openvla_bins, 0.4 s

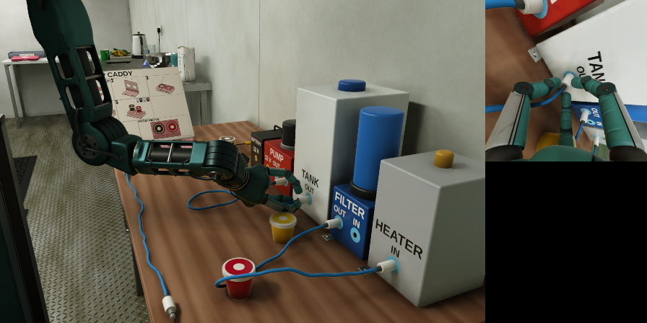R 119 86 911, 86 29 42, 50 -31 -81, 22, tips 0 -19 152, 16 9 153, -17 10 152. Base. Camera 450, 0 -94 -35

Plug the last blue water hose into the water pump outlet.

119 113 120 128 128 128 35 128 128 128 128 128 128 129 128 128 128 128 128
